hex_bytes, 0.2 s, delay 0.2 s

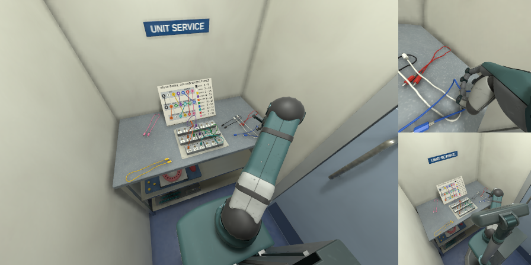R 435 690 676, -19 95 24, 80 1 61, 0, tips 20 37 107, 24 50 108, 7 45 63. Base. Head -19 47. Camera 740, 0 73 68, 100 0 0

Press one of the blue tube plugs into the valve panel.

7998448AD810805827FEE80080080080080080080080D7F4800800800800800
